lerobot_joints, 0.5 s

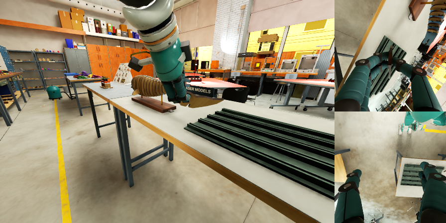R joints 20 147 19 88 -31 110 111, 291 -328 1333, 0 0 -100, 0 100 0, 126, tips 0 -75 146, 12 74 147, -12 74 147. L joints 130 73 -128 143 -136 68 135, 446 243 996, 67 15 -73, 64 39 67, 0, tips 0 9 145, 12 -8 146, -12 -8 146. Torso joints 471. Base. Head 41 20. Camera 177 62 1063, 71 62 -34, 66 -75 0
{"right_j1.pos": 19.5, "right_j2.pos": 146.6, "right_j3.pos": 19.3, "right_j4.pos": 87.6, "right_j5.pos": -30.5, "right_j6.pos": 109.5, "right_j7.pos": 111.2, "right_grip.pos": 100, "right_thumb_x.pos": 0.0, "right_thumb_y.pos": -74.9, "right_thumb_z.pos": 145.6, "right_index_x.pos": 11.5, "right_index_y.pos": 73.6, "right_index_z.pos": 146.7, "right_middle_x.pos": -11.5, "right_middle_y.pos": 73.6, "right_middle_z.pos": 146.7, "left_j1.pos": 130.3, "left_j2.pos": 73.3, "left_j3.pos": -127.8, "left_j4.pos": 142.9, "left_j5.pos": -135.8, "left_j6.pos": 67.7, "left_j7.pos": 134.9, "left_grip.pos": 0, "left_thumb_x.pos": 0.0, "left_thumb_y.pos": 9.1, "left_thumb_z.pos": 144.6, "left_index_x.pos": 11.5, "left_index_y.pos": -7.7, "left_index_z.pos": 146.2, "left_middle_x.pos": -11.5, "left_middle_y.pos": -7.8, "left_middle_z.pos": 146.3, "t1.pos": 471.1, "forward.pos": 0.0, "left.pos": 0.0, "turn_left.pos": 0.0, "pan.pos": 41.2, "tilt.pos": 20.0}

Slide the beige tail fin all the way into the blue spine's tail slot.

{"right_j1.pos": 19.1, "right_j2.pos": 146.5, "right_j3.pos": 19.6, "right_j4.pos": 87.6, "right_j5.pos": -30.6, "right_j6.pos": 109.5, "right_j7.pos": 111.3, "right_grip.pos": 100, "right_thumb_x.pos": 0.0, "right_thumb_y.pos": -74.9, "right_thumb_z.pos": 145.6, "right_index_x.pos": 11.5, "right_index_y.pos": 73.6, "right_index_z.pos": 146.8, "right_middle_x.pos": -11.5, "right_middle_y.pos": 73.6, "right_middle_z.pos": 146.8, "left_j1.pos": 117.2, "left_j2.pos": 45.0, "left_j3.pos": -123.3, "left_j4.pos": 124.2, "left_j5.pos": -138.1, "left_j6.pos": 102.1, "left_j7.pos": 150.7, "left_grip.pos": 0, "left_thumb_x.pos": 0.0, "left_thumb_y.pos": -14.6, "left_thumb_z.pos": 130.7, "left_index_x.pos": 11.5, "left_index_y.pos": 11.7, "left_index_z.pos": 135.9, "left_middle_x.pos": -11.5, "left_middle_y.pos": 11.6, "left_middle_z.pos": 136.9, "t1.pos": 471.8, "forward.pos": 0.0, "left.pos": 0.0, "turn_left.pos": 0.0, "pan.pos": 41.1, "tilt.pos": 20.0}
